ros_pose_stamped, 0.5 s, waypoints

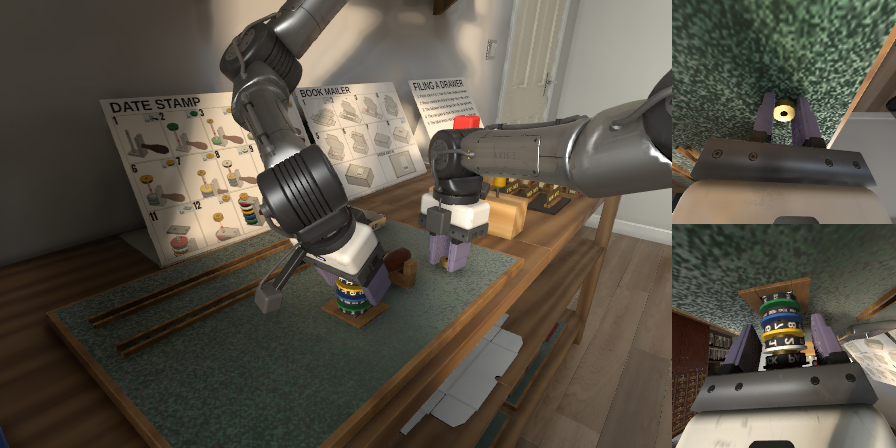R 341 -95 884, -55 -1 -84, 2 -100 0, 63. L 142 -64 853, 0 0 -100, 16 99 0, 24. Base. Camera 719 208 1157, -69 -62 -37, -67 74 1
right_pose: {position: {x: 0.3407, y: -0.0951, z: 0.8836}, orientation: {x: 0.958, y: 0.007, z: -0.285, w: 0.002}}
right_gripper: {position: 0.0625}
left_pose: {position: {x: 0.1420, y: -0.0635, z: 0.8528}, orientation: {x: 0.080, y: 0.997, z: 0.000, w: 0.000}}
left_gripper: {position: 0.0241}
base: {forward: 0.0000, left: 0.0000, turn_left: 0.000}

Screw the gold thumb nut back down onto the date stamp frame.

right_pose: {position: {x: 0.3550, y: -0.0999, z: 0.9633}, orientation: {x: 0.959, y: 0.008, z: -0.284, w: 0.002}}
right_gripper: {position: 0.0795}
left_pose: {position: {x: 0.1447, y: -0.0636, z: 0.8776}, orientation: {x: 0.080, y: 0.997, z: 0.000, w: 0.000}}
left_gripper: {position: 0.0178}
base: {forward: -0.0006, left: 0.0000, turn_left: 0.000}
